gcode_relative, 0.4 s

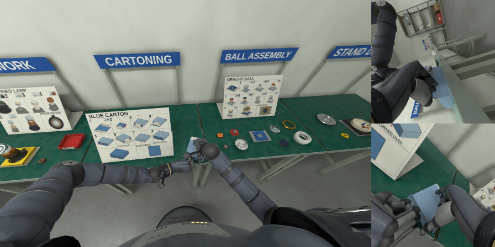R 460 -109 44, 0 0 -100, 99 13 0, 73, tips 15 -12 123, 15 108 123, 6 43 74, -10 40 66, -21 39 59. L 428 -66 36, 79 -50 -35, 49 86 -13, 0, tips 21 -44 80, 18 -46 124, 6 -43 75, -10 -40 66, -22 -39 60. Base. Head -6 50. Camera 127 -7 712, 64 -7 -77, -10 -99 0

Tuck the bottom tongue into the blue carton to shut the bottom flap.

T1 G91 G1 X-1.1 Y0.5 Z-5.9 A0.7 B-6.4 C0.1 S71.8
T2 G91 G1 X9.1 Y-3.4 Z13.8 A0.0 B0.0 C-0.1 S0.0
